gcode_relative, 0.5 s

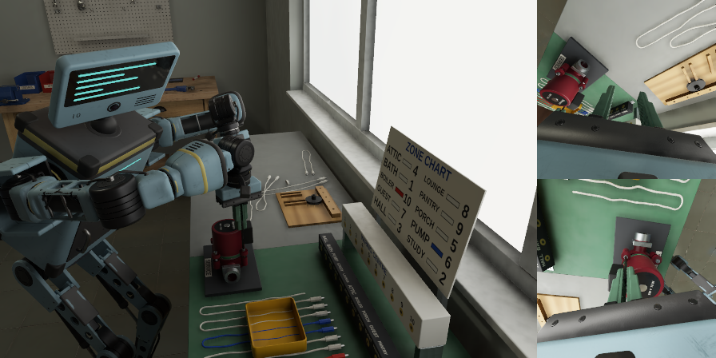R 556 -38 160, 0 0 -100, -66 -76 0, 4. L 453 216 201, 31 -15 -94, 42 91 0, 40. Base. Camera 992 -971 737, -32 86 -40, 94 34 -4

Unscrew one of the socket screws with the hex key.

T1 G91 G1 X-0.2 Y-5.7 Z0.2 A0.1 B-0.2 C61.5 S0.3
